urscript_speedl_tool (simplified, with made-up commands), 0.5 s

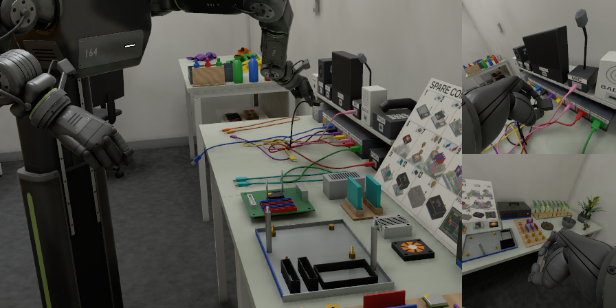R -188 257 796, 31 87 39, 78 0 -63, 8, tips 15 25 91, 15 55 92, 5 36 62, -8 34 56, -18 33 50. L 225 354 1592, 48 88 0, -25 14 -96, 1, tips 7 -34 101, 13 -59 105, 5 -38 52, -9 -36 47, -18 -35 43. Base. Camera 519, -2 30 95, 100 6 0

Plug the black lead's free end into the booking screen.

right: speedl(in_tool([0.001, 0.000, 0.000, 0.00, 0.00, 0.00]), a=5)
right: rq_move(229)
right: set_thumb([0.000, 0.000, 0.000])
right: set_index([0.000, 0.000, 0.000])
right: set_middle([0.000, 0.000, 0.000])
right: set_ring([0.000, 0.000, 0.000])
right: set_little([0.000, 0.000, 0.000])
left: speedl(in_tool([-0.027, -0.209, 0.075, 0.29, -0.01, -0.29]), a=5)
left: rq_move(255)
left: set_thumb([0.005, 0.001, 0.000])
left: set_index([0.000, 0.000, 0.000])
left: set_middle([0.000, 0.000, 0.000])
left: set_ring([0.000, 0.000, 0.000])
left: set_little([0.000, 0.000, 0.000])
set_base([0.000, 0.000, 0.000])
